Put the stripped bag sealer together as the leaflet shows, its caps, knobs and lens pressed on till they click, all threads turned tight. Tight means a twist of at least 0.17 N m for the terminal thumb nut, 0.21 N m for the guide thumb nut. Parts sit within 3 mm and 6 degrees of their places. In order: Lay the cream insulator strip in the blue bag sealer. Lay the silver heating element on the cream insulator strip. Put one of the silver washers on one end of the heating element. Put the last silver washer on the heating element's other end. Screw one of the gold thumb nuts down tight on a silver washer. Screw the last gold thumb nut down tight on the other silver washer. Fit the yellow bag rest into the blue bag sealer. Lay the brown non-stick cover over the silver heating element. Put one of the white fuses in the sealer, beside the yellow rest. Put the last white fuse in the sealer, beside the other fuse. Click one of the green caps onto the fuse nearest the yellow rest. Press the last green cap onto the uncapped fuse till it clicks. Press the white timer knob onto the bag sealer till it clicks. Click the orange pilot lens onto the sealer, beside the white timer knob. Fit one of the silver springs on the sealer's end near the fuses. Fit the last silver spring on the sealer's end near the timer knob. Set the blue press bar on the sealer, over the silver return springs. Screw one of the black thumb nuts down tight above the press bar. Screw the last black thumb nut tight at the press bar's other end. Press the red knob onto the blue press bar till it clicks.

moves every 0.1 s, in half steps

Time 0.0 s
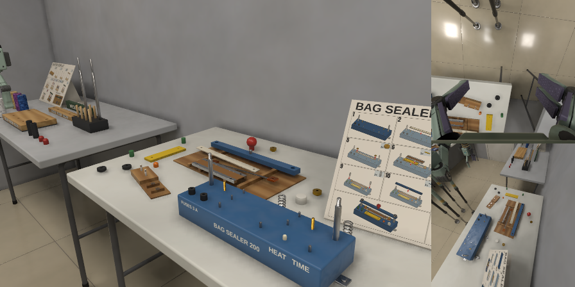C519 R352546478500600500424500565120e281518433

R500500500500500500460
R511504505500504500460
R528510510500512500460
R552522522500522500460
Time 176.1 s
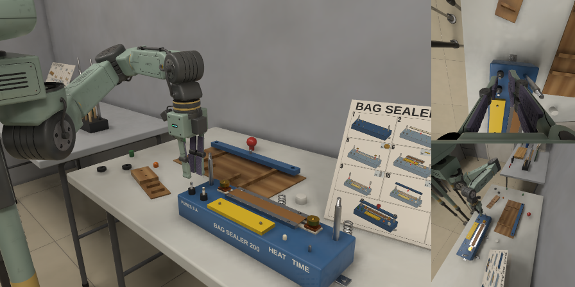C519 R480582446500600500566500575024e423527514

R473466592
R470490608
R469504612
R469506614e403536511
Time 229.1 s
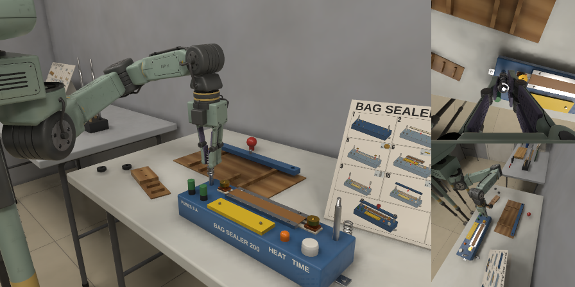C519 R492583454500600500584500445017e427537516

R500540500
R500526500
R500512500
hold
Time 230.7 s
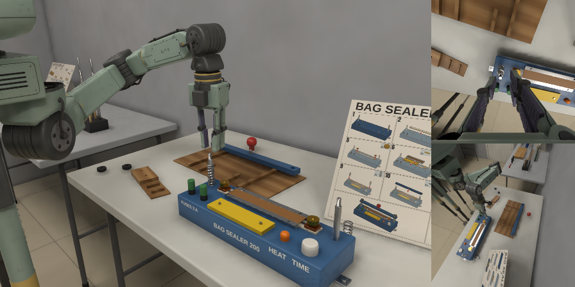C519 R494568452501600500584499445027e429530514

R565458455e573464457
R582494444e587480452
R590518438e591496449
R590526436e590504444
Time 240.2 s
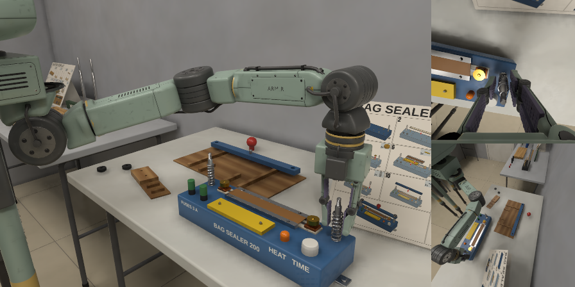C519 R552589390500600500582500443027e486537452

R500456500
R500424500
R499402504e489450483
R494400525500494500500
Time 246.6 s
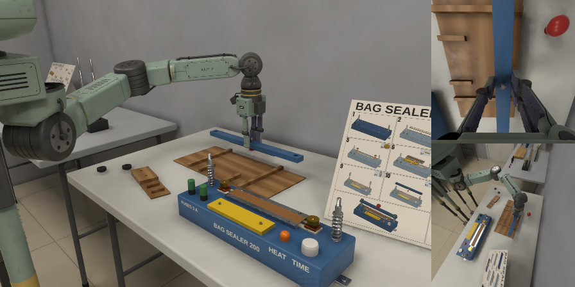C519 R525591513500600500576500565029e434536513

R498460389e506474491
R497464387e513476489
R497464387e516472485
R498466389e522476482
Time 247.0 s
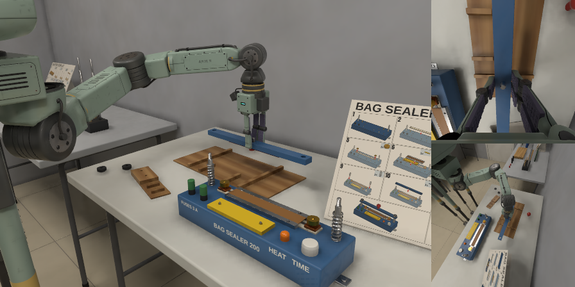C519 R524584490500600501575499566029e436531511

R498466389498500500500e527476479
R498466387e530474476
R498466389498498500500e533472472
R498464387e538474469
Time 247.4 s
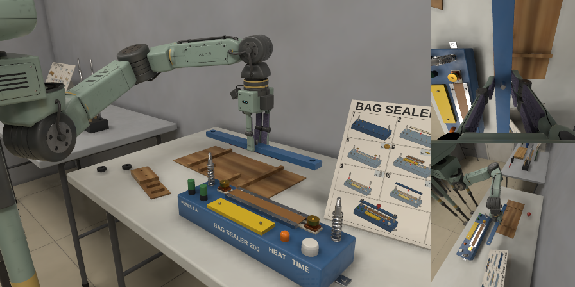C519 R523577467500600500574500567029e442525506

R498464389e543476464
R498464389500500500500e544474461
R498466391e544474457
R496466388
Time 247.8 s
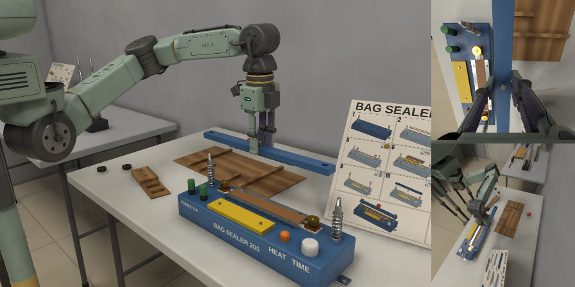C519 R523570444500600500574499568029e451520498

R498470391e555504455
R498478397498498500500
R500498426
R498514454
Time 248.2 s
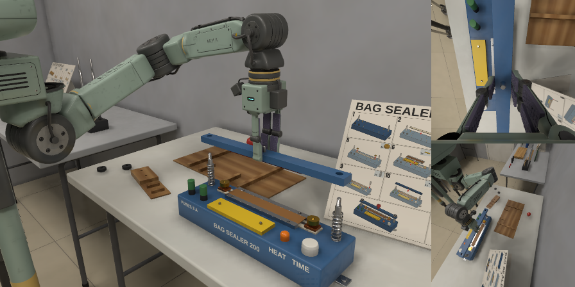C519 R522567424500600500573500568029e461520489

R498514481
hold
hold
hold
R500498500
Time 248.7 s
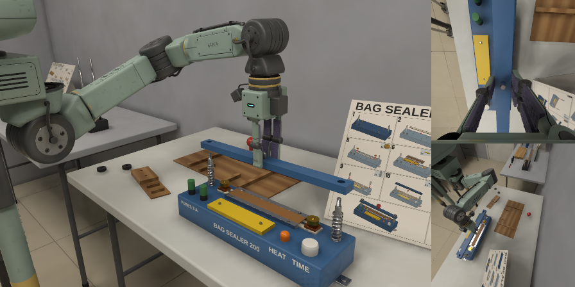C519 R522569422500600500573500568029e462521488

hold
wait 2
R498506502
R498516502
R498522502
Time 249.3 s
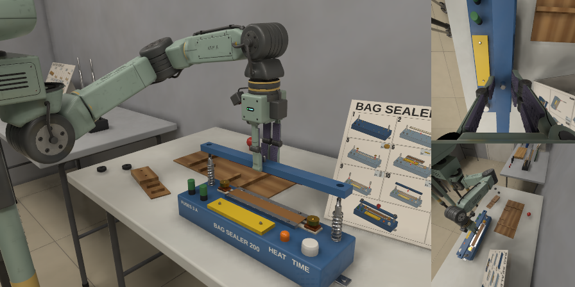C519 R522571422500600500573500568029e462522489

R500520500
R500520500
R500522500
R500518500
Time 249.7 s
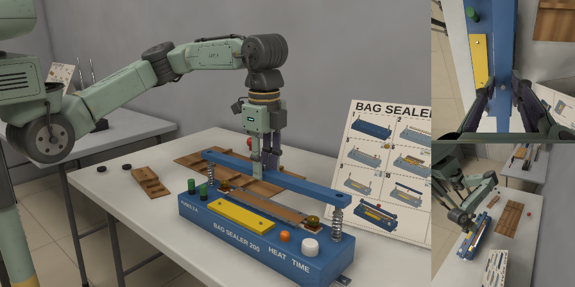C519 R522576422500600500573500568029e462525490

R500512500
hold
hold
hold
R500502500
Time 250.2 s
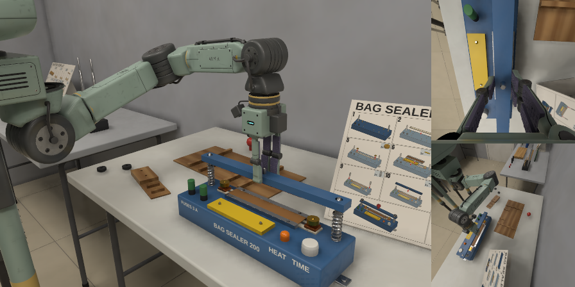C519 R522578422500600500573500568029e462526490

R500508500e500498500
R498510500e500500500
R498508500
hold
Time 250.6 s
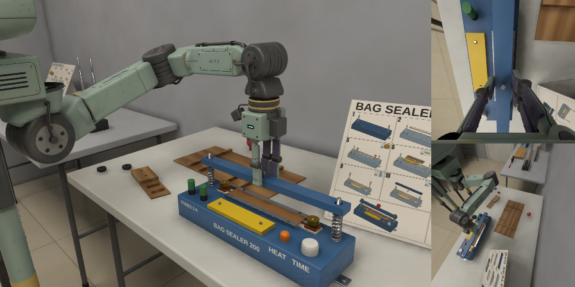C519 R521580422500600500573500568029e462526490

hold
hold
R500500500500500500510
R500500500500500500509
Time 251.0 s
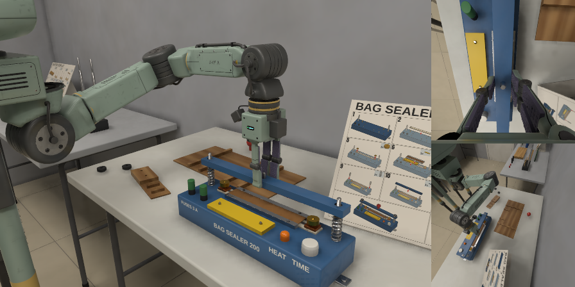C519 R521580422500600500573500568031e463526490

hold
hold
R500498502
R500480500
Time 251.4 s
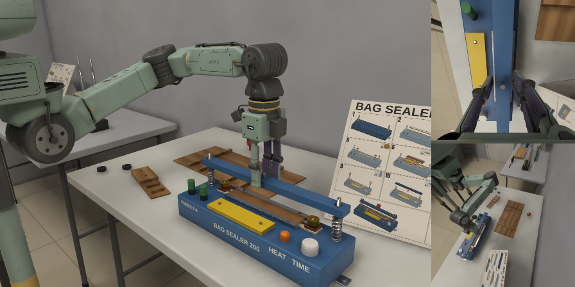C519 R521580422500600500573500568039e463526490

R500458502
R492428507500496500500e487464495
R482412518500492500514e473452502
R456432539500480500500e449460526
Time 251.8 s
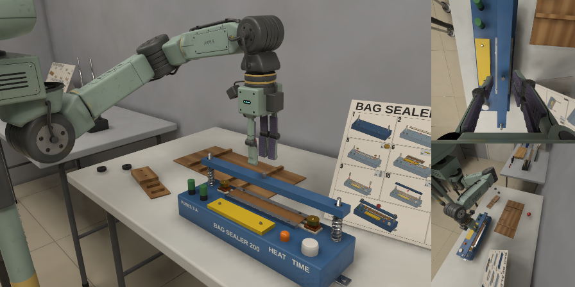C519 R519565424501600500570500571040e460520490

R435468563500468500500e428476549
R421500577500462502500e410490564
R420514576500462502500e407498561
R420522576502460502500e403504558
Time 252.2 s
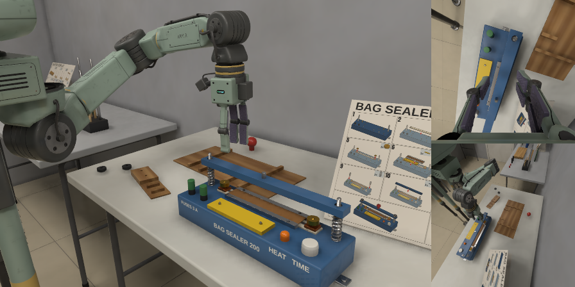C519 R503565439501600500549500587053e443517501

R419524578500460502500e396506555
R420524576500460502500e393508546
R417524578500460502500e387510540
R417522578500460502500e382514533
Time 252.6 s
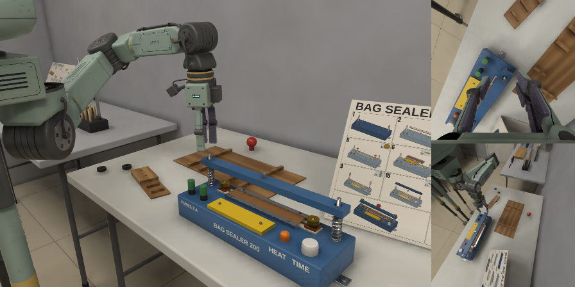C519 R487569455501600500523500597053e420519512

R420520576500460502500e382516525
R417522578502460502500e382520517
R419522578502462502500e379520508
R419522578500462502500e377522499
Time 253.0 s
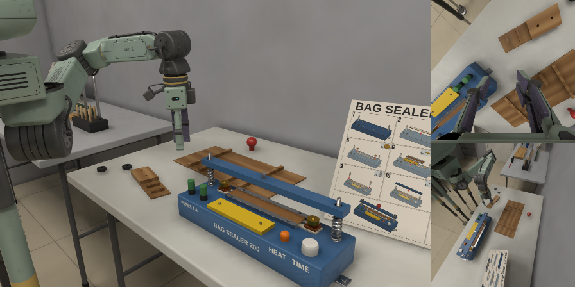C519 R470574471501600500495500600053e395523516

R420522576500460502500e379524490
R420522576500460500500e384526480
R422520575502462500500e389526473
R419520578502460502500e390526467
